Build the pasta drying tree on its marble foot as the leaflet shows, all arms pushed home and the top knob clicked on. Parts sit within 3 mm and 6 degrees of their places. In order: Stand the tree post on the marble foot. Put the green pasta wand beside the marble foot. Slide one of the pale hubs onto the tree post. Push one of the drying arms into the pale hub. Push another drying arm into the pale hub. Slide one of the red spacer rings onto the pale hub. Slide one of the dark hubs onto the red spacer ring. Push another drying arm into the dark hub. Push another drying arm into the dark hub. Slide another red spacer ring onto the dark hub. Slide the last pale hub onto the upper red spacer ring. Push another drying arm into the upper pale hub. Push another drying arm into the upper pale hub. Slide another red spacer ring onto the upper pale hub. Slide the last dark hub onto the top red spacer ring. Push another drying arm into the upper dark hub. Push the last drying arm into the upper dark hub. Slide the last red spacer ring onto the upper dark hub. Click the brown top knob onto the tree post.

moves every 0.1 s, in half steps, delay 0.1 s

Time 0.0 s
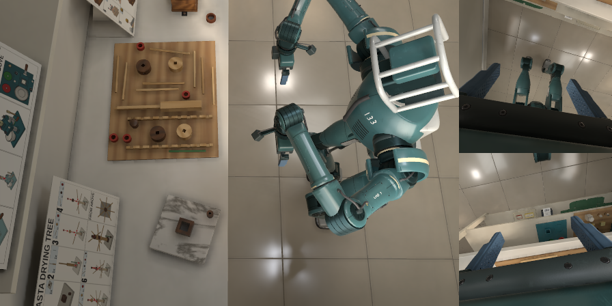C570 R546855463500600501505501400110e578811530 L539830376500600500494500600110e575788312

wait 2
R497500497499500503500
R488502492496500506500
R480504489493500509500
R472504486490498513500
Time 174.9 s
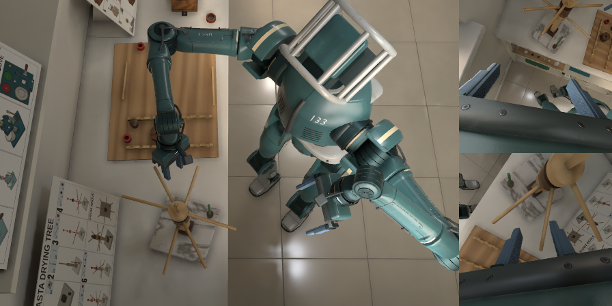C570 R455829356500595468437475427045e449786445 L548787315448585491484500599110e636775289

R425558584487528473500
R426562581485528476500
R426566577485528476500
R427572574484528477500
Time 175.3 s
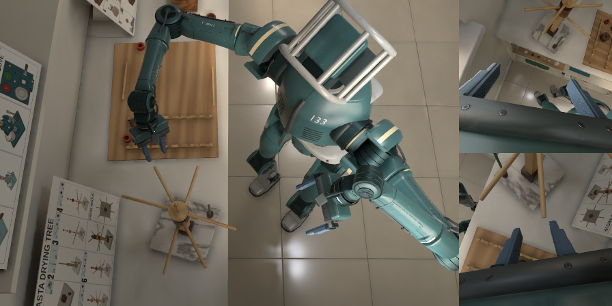C570 R437844376511590457417484446045e455796472 L548787315448585491484500599110e636775289

R428574571483528479500
R428578571481528482500
R429580569481528482500
R432584565480528484500e513516521
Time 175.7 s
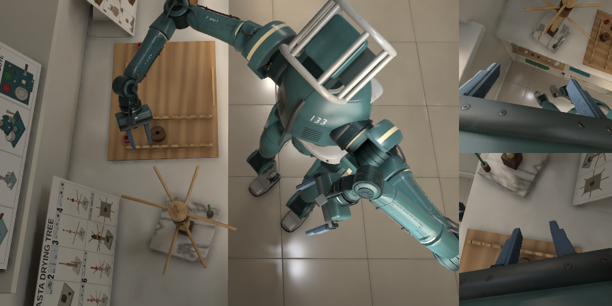C570 R423860391513581443406491466045e460801482 L548787315448585491484500599110e636775289

R431590564481528486500
R431590564480528489500
R438588559480524489500
R441584555481524491500
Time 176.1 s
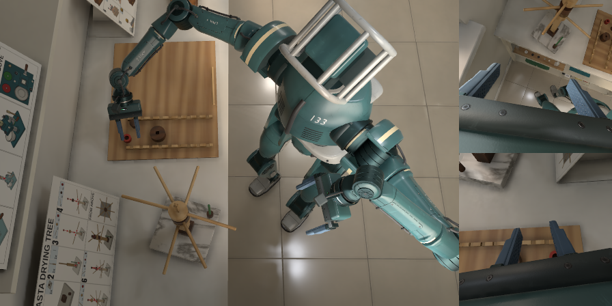C570 R409879405508571430401497485045e461808482 L548787315448585491484500599110e636775289

R457564537486518493500
R473542524492512497500
R489520509
R497506503
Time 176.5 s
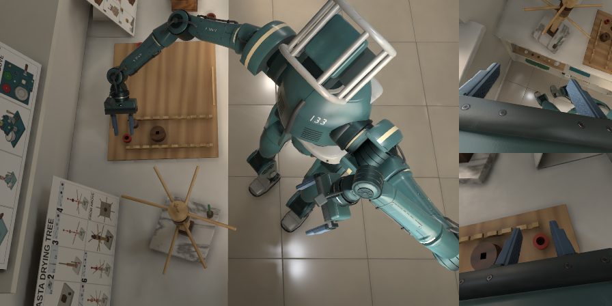C570 R403889412504566425400500495045e461815478 L548787315448585491484500599110e636775289

R500500500500500500500
R500500500
R500502500
R502510499
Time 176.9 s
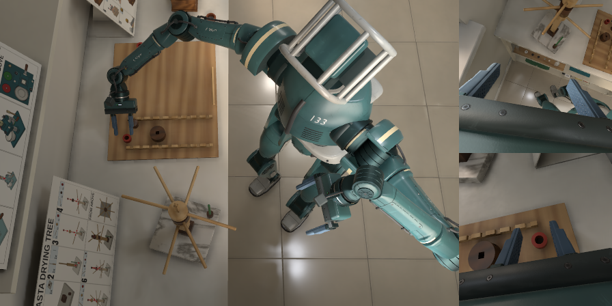C570 R403889412504566425400500495045e461815478 L548787315448585491484500599110e636775289

R502524499
R500542500
R500552500
R500548500
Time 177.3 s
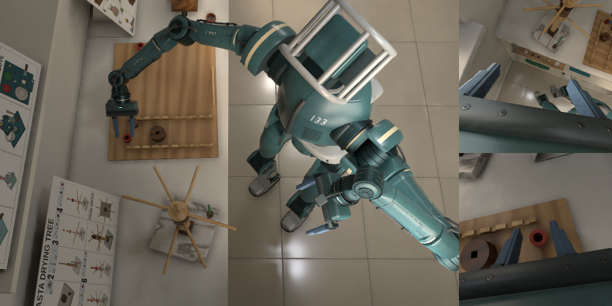C570 R404897412504566425400500494045e461820474 L548787315448585491484500599110e636775289

R499532498
R500516500
hold
hold
